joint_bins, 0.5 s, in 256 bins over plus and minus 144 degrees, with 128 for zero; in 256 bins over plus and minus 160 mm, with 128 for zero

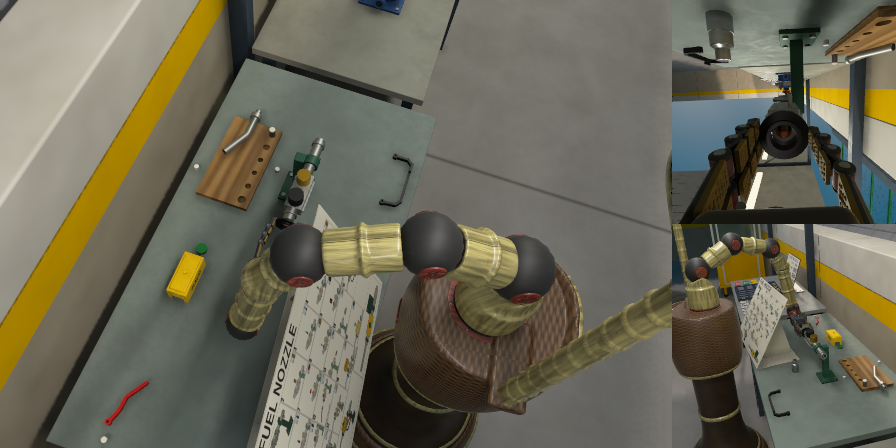R joints -14 63 30 76 -70 88 -10, 536 -139 175, -8 -99 -9, 100 -8 0, 55. Torso joints 424. Base. Camera 374 526 1556, 2 -46 -89, -97 -23 9

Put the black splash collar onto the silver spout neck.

129 128 128 128 128 127 128 104 128 128 128 128
